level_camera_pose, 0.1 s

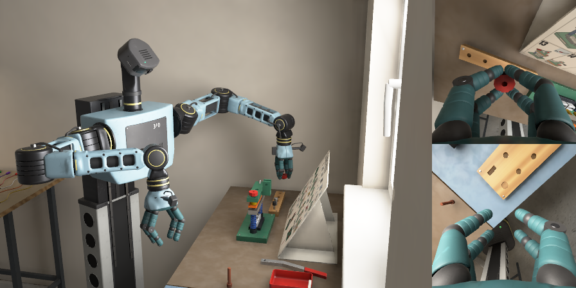R -150 590 1219, 9 99 -15, -84 -1 -54, 31, tips 19 -24 131, 19 24 131, -19 24 131, -19 -24 131. L 266 662 1926, 1 100 1, 12 1 -99, 0, tips 20 8 129, 19 -9 129, -19 -8 128, -19 10 130. Base. Camera 1581, 0 26 96, 100 2 0
R463647555509599485416499446031t500500500i500500500m500500500r500500500 L567666731501600501512501401000t500500500i500500500m500500500r500500500 B500500500

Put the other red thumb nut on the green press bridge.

R463647555509598485416500446032 L557655718500600500568500427000t499499499i500506497m500502499r500492496
